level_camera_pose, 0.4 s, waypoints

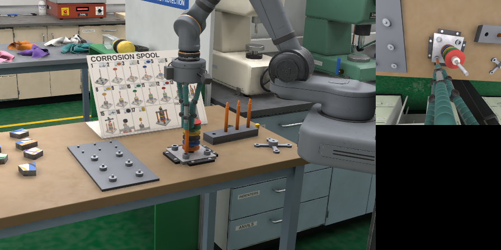R 13 478 1408, 1 100 -1, 21 1 98, 10. Camera 1401, 1 32 95, 100 -3 0
R503619602501600499521501598010

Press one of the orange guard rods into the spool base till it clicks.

R503621602500600499521501598006
